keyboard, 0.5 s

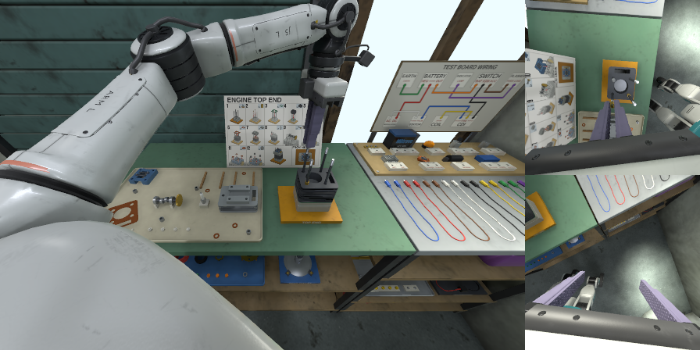R 438 207 25, 0 100 0, 83 0 -56, 128. L 131 257 428, 0 100 0, 21 0 -98, 10. Base. Head 34 42. Camera 506, 0 67 74, 100 0 0

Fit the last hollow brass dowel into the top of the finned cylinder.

L> f6 x10
